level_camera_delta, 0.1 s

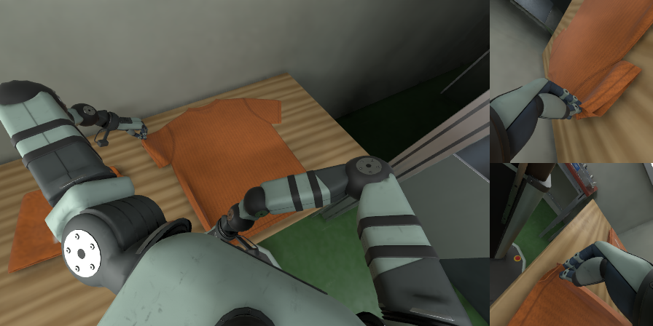R -92 634 56, 0 100 -1, -91 -1 -41, 0, tips 13 30 105, 18 43 106, 3 42 107, -10 39 103. L -419 593 464, -4 100 7, -86 0 -52, 0, tips 13 -36 105, 18 -43 106, 2 -43 106, -10 -38 103. Base. Head 25 60. Camera 676, 0 87 50, 100 0 0

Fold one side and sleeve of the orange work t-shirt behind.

R500500500500500500501t507541473i496475485m502485491r500500500 L500501501t507460473i497523487m503515491r500499500 B500500500
